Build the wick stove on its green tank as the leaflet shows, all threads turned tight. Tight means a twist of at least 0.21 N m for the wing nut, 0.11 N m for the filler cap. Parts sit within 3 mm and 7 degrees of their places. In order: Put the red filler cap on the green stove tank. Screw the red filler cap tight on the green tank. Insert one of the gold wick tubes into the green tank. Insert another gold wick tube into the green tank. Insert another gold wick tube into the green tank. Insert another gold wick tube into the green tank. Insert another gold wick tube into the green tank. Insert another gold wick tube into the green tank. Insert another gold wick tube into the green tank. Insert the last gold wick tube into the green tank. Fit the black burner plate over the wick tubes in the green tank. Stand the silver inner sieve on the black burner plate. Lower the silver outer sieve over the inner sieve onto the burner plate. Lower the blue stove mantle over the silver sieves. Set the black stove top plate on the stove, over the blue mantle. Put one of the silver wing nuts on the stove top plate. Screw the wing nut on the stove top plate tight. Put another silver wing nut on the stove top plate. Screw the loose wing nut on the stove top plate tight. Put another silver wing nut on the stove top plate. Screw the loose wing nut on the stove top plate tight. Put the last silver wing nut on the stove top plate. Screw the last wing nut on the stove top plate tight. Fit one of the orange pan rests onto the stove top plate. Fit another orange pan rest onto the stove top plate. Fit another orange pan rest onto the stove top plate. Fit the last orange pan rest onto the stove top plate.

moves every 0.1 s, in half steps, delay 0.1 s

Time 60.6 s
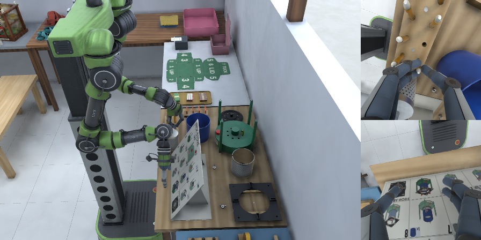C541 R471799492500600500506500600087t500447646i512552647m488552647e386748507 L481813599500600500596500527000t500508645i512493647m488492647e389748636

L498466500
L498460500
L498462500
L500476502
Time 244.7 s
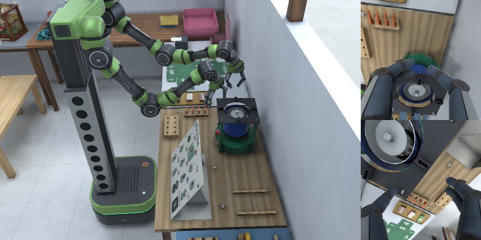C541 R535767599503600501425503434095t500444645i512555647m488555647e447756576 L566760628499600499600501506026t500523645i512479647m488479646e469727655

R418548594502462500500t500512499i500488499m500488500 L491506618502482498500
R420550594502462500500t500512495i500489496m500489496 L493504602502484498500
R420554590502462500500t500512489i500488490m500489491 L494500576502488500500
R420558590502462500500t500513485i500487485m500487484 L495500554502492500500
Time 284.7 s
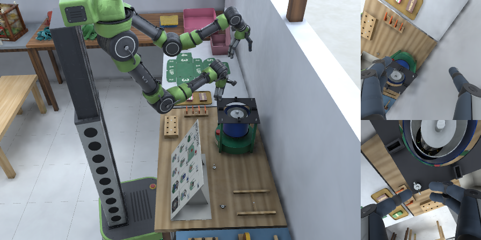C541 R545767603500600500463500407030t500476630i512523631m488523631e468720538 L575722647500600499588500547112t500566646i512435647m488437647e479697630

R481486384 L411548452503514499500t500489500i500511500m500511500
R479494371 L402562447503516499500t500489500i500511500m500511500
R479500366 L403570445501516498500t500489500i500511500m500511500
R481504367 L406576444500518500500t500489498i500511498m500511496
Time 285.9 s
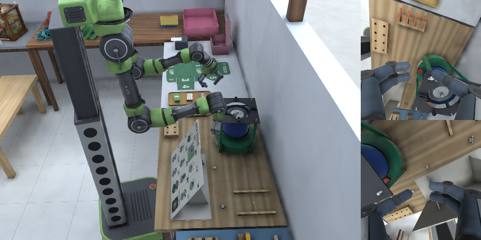C541 R536770537500600500463500407030t500476630i512523631m488523631e445728516 L530760618503600501598497517039t500529630i512472631m488473631e430726621

R493530414 L434592435498520499500t500492497i500506498m500506499
R496524437 L438594432500522500500t500498501i500502501m500502501
R497516461500500500500 L442596432500522500500t500496499i500503500m500503500
L447596429500522500500t500492497i500507498m500506498
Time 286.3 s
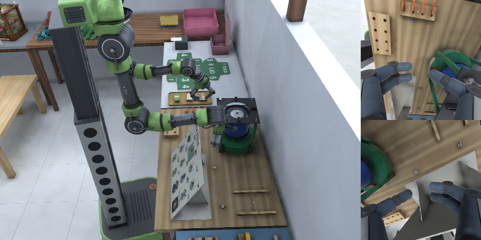C541 R535775523500600500463500407030t500476630i512523631m488523631e443728514 L519776606503600500600497505029t500523628i512476630m488477630e417728621

L452598429499522502500t500501501i500501500m500500501
R498500499 L455600426499522502500m500498501
L462600424499524502500
L466602424499524502500
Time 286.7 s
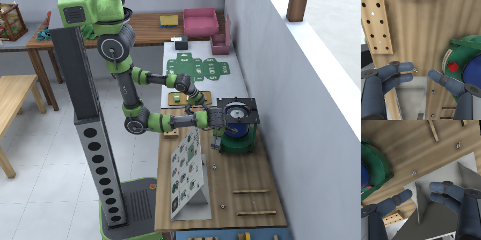C541 R535776521500600500463500407030t500476630i512523631m488523631e443728514 L510796592502600501599499489028t500523629i512478630m488478631e411728622

R497498501 L474602425497522501500
L481602425497522501500
L486598433497520501500
L491592443499516502500
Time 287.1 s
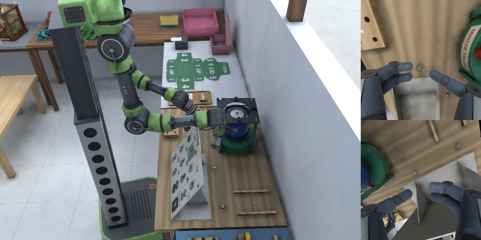C541 R535776521500600500463500407030t500476630i512523631m488523631e443728514 L507814579500600500597500476029t500524629i512477630m488477631e417728619

L496578460500512500500
L499558474
L499538487498504499500
L498518495
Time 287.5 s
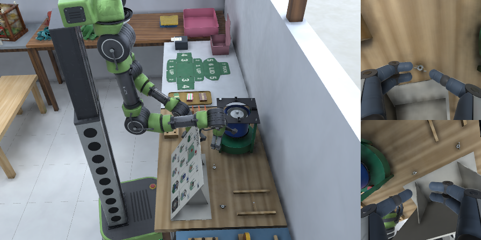C541 R535776521500600500463500407030t500476630i512523631m488523631e443728514 L507825573500600500596500471030t500524629i512477630m488477631e423727615

hold
L497500501500500500500
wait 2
L500498500
hold
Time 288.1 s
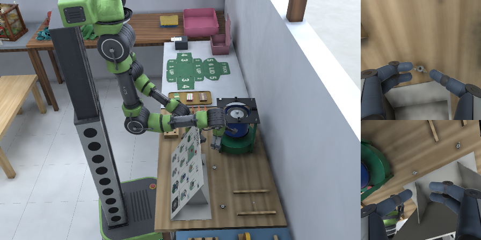C541 R535776521500600500463500407030t500476630i512523631m488523631e443728514 L507827573500600500596500470030t500524629i512477630m488477631e425727614

hold
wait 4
R499498504 L499500502
hold
hold
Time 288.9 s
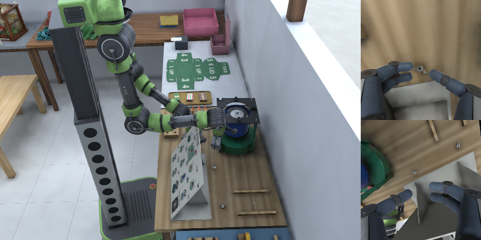C541 R535776521500600500463500407030t500476630i512523631m488523631e443728514 L507827573500600500596500470030t500524629i512477630m488477631e425727614

hold
L496514500
L494530500t500496500i500504500m500504500
L496538500t500495500m500505500
L496536499t500495500i500505500m500505500
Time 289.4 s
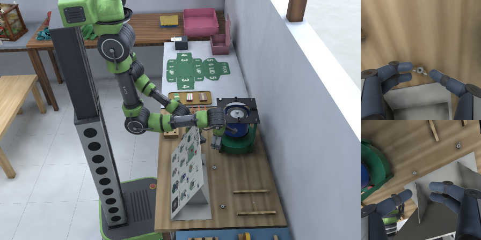C541 R535776521500600500463500407030t500476630i512523631m488523631e443728514 L506830573500600500596500470027t500522629i512479630m488478631e427726613

L498522499t500495500i500505500m500505500
Lt500495500i500505500m500505500
L497502501t500495500i500505500m500505500
Lt500495500i500505500m500505500
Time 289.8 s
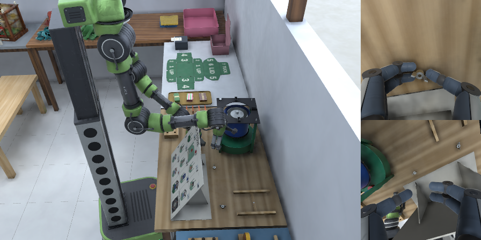C541 R536776521500600500463500407030t500476630i512523631m488523631e443728514 L507834573500600500596500470014t500516629i512485630m488484631e430725611

Lt500496501i500505501m500505500
L497502503500502500500t500501500i500505500m500500499
R497500501 Li500505500m500500499
Lt500502500i500505500
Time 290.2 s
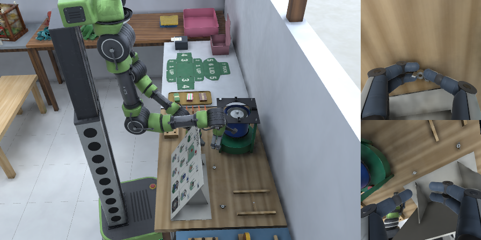C541 R535776521500600500463500407030t500476630i512523631m488523631e443728514 L507834573500600500595500470009t500513630i512489631m488486632e430725611

L497500501i500505500
L497500501t500499500i500500499m500501499
Lt500497499i500500499m500503499
L497498501i500500499
